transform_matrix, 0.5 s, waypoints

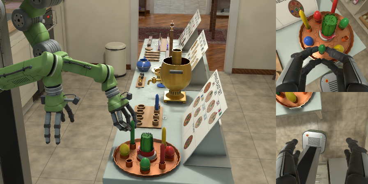R 312 -158 202, 4 6 -100, 14 -99 -5, 126, tips 18 -74 147, 18 74 147, -18 74 147, -18 -74 147. L 483 105 100, 50 -16 -85, -30 -95 0, 13, tips 18 14 147, 18 -15 147, -18 -7 144, -18 5 143. Base. Camera 950 -1197 869, -29 87 -40, 95 31 0
right matrix: 0.990 0.136 0.041 0.312 0.134 -0.990 0.055 -0.158 0.048 -0.049 -0.998 0.202; gripper: 0.126; thumb: 0.018 -0.074 0.147; index: 0.018 0.074 0.147; middle: -0.018 0.074 0.147; ring: -0.018 -0.074 0.147
left matrix: 0.809 -0.303 0.503 0.483 -0.256 -0.953 -0.162 0.105 0.529 0.003 -0.849 0.100; gripper: 0.013; thumb: 0.018 0.014 0.147; index: 0.018 -0.015 0.147; middle: -0.018 -0.007 0.144; ring: -0.018 0.005 0.143
base: 0.000 0.000 0.000

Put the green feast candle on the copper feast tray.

right matrix: 0.990 0.136 0.041 0.312 0.134 -0.989 0.056 -0.158 0.048 -0.050 -0.998 0.202
left matrix: 0.809 -0.303 0.504 0.483 -0.255 -0.953 -0.163 0.105 0.529 0.003 -0.848 0.075; gripper: 0.000; thumb: 0.018 0.003 0.143; index: 0.018 0.000 0.141; middle: -0.018 -0.002 0.142; ring: -0.018 0.001 0.141
